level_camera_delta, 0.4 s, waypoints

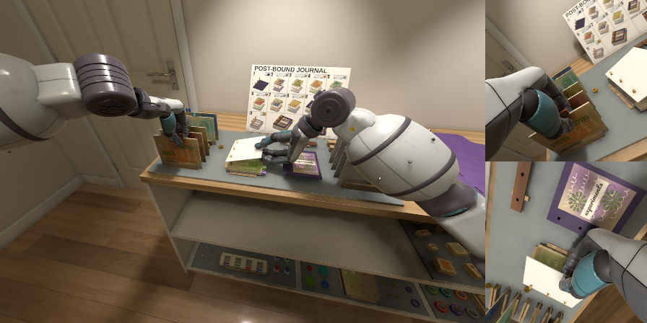R 62 332 504, -87 32 37, 33 94 -5, 0, tips 21 48 153, 29 69 154, 6 67 154. L -197 286 495, 4 98 20, -18 20 -96, 5, tips 21 -45 153, 29 -71 154, 6 -70 154. Base. Camera 413, 0 61 79, 100 0 0

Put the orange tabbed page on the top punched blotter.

R500500500500500500506t500495500i500505500m500505500 L500500500500500500495t500499500i500506500m500502499 B500500500
